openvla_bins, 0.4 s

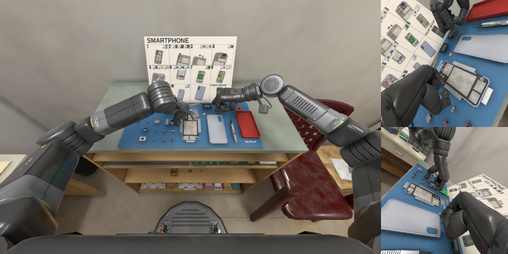R 118 -70 592, -33 50 80, -91 -40 -12, 0, tips 21 45 80, 17 48 125, 6 44 75, -10 40 66, -23 39 60. L -43 -23 590, -12 63 77, -47 65 -60, 4, tips 17 -33 107, 18 -61 108, 7 -43 73, -10 -42 63, -21 -39 58. Base. Head 0 50. Camera 494, 0 -61 -79

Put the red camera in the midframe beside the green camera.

128 128 128 128 128 128 0 128 128 128 128 128 128 128 128 128 128 128 128 128 128 128 117 148 113 127 192 190 11 128 128 128 128 128 128 128 128 129 128 129 129 128 128 129 128 128 128 128 128
